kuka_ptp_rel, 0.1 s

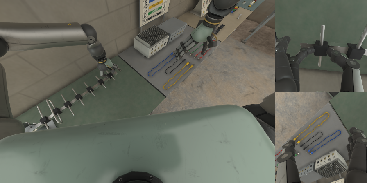R joints -31 131 35 113 -72 30 51, 471 -349 347, 1 1 -100, 0 100 1, 126, tips 0 -75 145, 23 74 147, 0 74 147, -23 74 147. L joints 99 28 -114 96 -67 4 102, 548 137 147, 5 -4 -100, -57 82 -6, 24, tips 0 21 143, 23 -78 145, 0 -21 145, -23 -87 142. Torso joints 847. Base. Camera 111 -10 703, 43 -6 -90, -14 -99 0

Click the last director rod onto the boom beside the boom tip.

R: PTP_REL {A1 0.12, A2 -0.09, A3 0.00, A4 0.13, A5 -0.05, A6 -0.02, A7 0.04}
L: PTP_REL {A1 0.48, A2 0.18, A3 0.31, A4 0.42, A5 -0.47, A6 0.26, A7 0.22}
L: GRIP(9.5)
